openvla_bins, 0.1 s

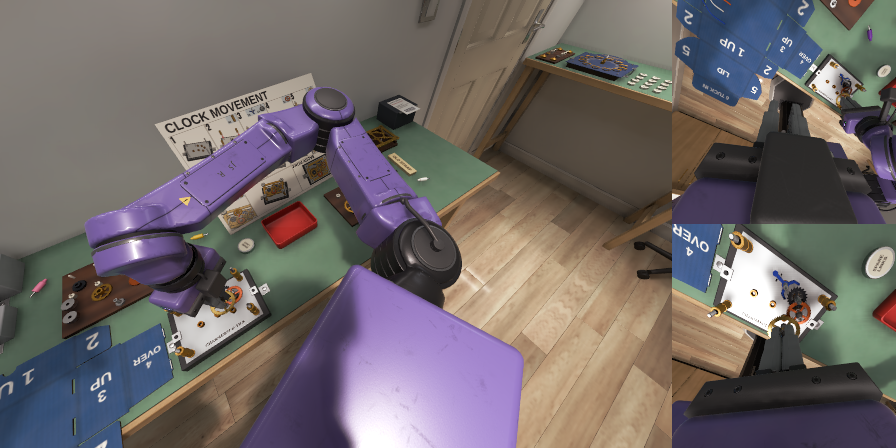R -224 142 425, 0 59 81, 22 -79 58, 6. L -385 144 159, 0 59 81, 52 -69 51, 18. Base. Head -59 54. Camera 530, 0 -59 -81

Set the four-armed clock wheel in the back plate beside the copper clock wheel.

128 129 131 128 128 128 0 128 128 128 128 128 128 49 128 128 128 128 128
